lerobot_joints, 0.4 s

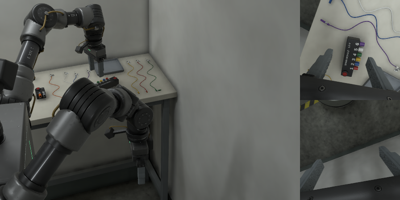R joints 142 -12 -130 98 -31 44 -155, 455 41 147, 0 0 -100, 0 100 0, 110. L joints -25 122 -8 68 -66 42 109, 377 737 105, 1 -4 -100, -44 90 -4, 66. Torso joints 595. Camera 300 -1111 1175, 14 82 -55, 99 -17 -1
{"right_j1.pos": 141.7, "right_j2.pos": -12.0, "right_j3.pos": -129.9, "right_j4.pos": 97.7, "right_j5.pos": -30.9, "right_j6.pos": 43.6, "right_j7.pos": -154.9, "right_grip.pos": 100, "left_j1.pos": -25.1, "left_j2.pos": 122.0, "left_j3.pos": -7.6, "left_j4.pos": 68.3, "left_j5.pos": -65.9, "left_j6.pos": 41.8, "left_j7.pos": 108.7, "left_grip.pos": 60, "t1.pos": 594.8}

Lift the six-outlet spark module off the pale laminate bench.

{"right_j1.pos": 141.6, "right_j2.pos": -12.0, "right_j3.pos": -129.9, "right_j4.pos": 97.6, "right_j5.pos": -30.9, "right_j6.pos": 43.7, "right_j7.pos": -154.9, "right_grip.pos": 100, "left_j1.pos": -30.7, "left_j2.pos": 118.8, "left_j3.pos": -5.2, "left_j4.pos": 66.2, "left_j5.pos": -62.2, "left_j6.pos": 39.2, "left_j7.pos": 111.5, "left_grip.pos": 60, "t1.pos": 594.8}
